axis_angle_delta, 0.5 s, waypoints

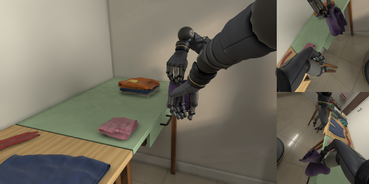R 482 -26 964, 0 0 -100, 14 99 0, 4, tips 16 35 125, 21 53 126, 9 54 127, -13 48 122, -27 49 109. L 413 180 904, -7 4 -100, -86 51 8, 10, tips 15 -34 125, 21 -60 126, 4 -59 125, -13 -59 122, -28 -62 109. Base. Camera 309 823 1201, 38 -87 -31, -92 -39 -4

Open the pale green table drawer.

right position: 0.1 0.0 -0.1; rotation: -0.34 0.94 -0.02 0.1; gripper: 0.0; thumb: 0.5 4.4 -2.4; index: -0.2 -2.6 -1.3; middle: -0.4 -1.5 -0.8; ring: 0.0 -0.1 0.0; little: 0.0 0.0 0.0
left position: 0.1 0.0 -0.1; rotation: 0.01 1.00 -0.03 0.1; thumb: 0.0 0.0 0.0; index: 0.0 0.0 0.0; middle: 0.0 -0.1 0.0
base: -8.6 0.0 0.0
